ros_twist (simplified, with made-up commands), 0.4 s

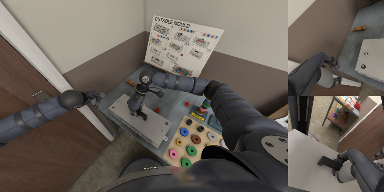R 412 -59 100, 2 -11 -99, -52 85 -10, 0, tips 13 40 122, 24 56 124, 6 53 123, -10 43 56, -22 42 51. L 511 171 129, 0 0 -100, -100 2 0, 23, tips 15 -28 125, 24 -65 126, 7 -66 126, -10 -40 66, -21 -39 60. Base. Head -14 52. Camera 125 -19 629, 60 -15 -79, -25 -97 0

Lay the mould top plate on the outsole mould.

right_twist: {linear: {x: 0.001, y: 0.002, z: -0.024}, angular: {x: -0.01, y: 0.00, z: -0.04}}
right_gripper: {position: 0.000}
right_thumb: {thumb_x: 0.000, thumb_y: 0.000, thumb_z: 0.000}
right_index: {index_x: 0.000, index_y: 0.000, index_z: 0.000}
right_middle: {middle_x: 0.000, middle_y: 0.000, middle_z: 0.000}
right_ring: {ring_x: 0.000, ring_y: 0.000, ring_z: 0.000}
right_little: {little_x: 0.000, little_y: 0.000, little_z: 0.000}
left_twist: {linear: {x: 0.000, y: 0.000, z: 0.000}, angular: {x: 0.00, y: 0.00, z: 0.00}}
left_gripper: {position: 0.022}
left_thumb: {thumb_x: 0.000, thumb_y: 0.000, thumb_z: 0.000}
left_index: {index_x: 0.000, index_y: 0.000, index_z: 0.000}
left_middle: {middle_x: 0.000, middle_y: 0.000, middle_z: 0.000}
left_ring: {ring_x: 0.000, ring_y: 0.000, ring_z: 0.000}
left_little: {little_x: 0.000, little_y: 0.000, little_z: 0.000}
cmd_vel: {linear: {x: 0.000, y: 0.000}, angular: {z: 0.000}}
head: {pan: 0.00, tilt: 0.00}
